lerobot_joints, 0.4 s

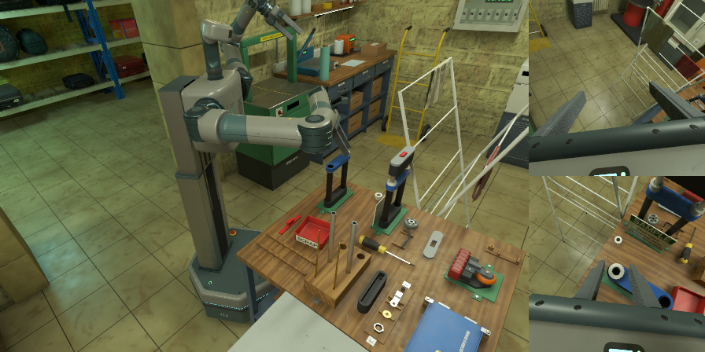R joints 93 16 -90 115 -116 96 103, 600 3 1059, 50 -4 -86, -9 -100 0, 48. L joints 68 117 -6 125 -67 92 62, 301 529 1427, 74 14 -66, 46 -82 34, 128. Torso joints 748. Base. Camera 566 -1174 1709, -23 80 -56, 97 23 -7
{"right_j1.pos": 93.4, "right_j2.pos": 15.9, "right_j3.pos": -90.4, "right_j4.pos": 115.4, "right_j5.pos": -116.4, "right_j6.pos": 96.2, "right_j7.pos": 103.3, "right_grip.pos": 37, "left_j1.pos": 68.1, "left_j2.pos": 117.4, "left_j3.pos": -6.0, "left_j4.pos": 124.7, "left_j5.pos": -67.3, "left_j6.pos": 91.6, "left_j7.pos": 61.8, "left_grip.pos": 100, "t1.pos": 747.6, "forward.pos": 0.0, "left.pos": 0.0, "turn_left.pos": 0.0}

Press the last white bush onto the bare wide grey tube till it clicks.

{"right_j1.pos": 93.7, "right_j2.pos": 19.7, "right_j3.pos": -89.0, "right_j4.pos": 109.0, "right_j5.pos": -115.4, "right_j6.pos": 87.3, "right_j7.pos": 82.5, "right_grip.pos": 37, "left_j1.pos": 67.9, "left_j2.pos": 117.4, "left_j3.pos": -5.9, "left_j4.pos": 124.7, "left_j5.pos": -67.4, "left_j6.pos": 91.5, "left_j7.pos": 61.9, "left_grip.pos": 100, "t1.pos": 747.5, "forward.pos": -0.1, "left.pos": 0.1, "turn_left.pos": 0.0}
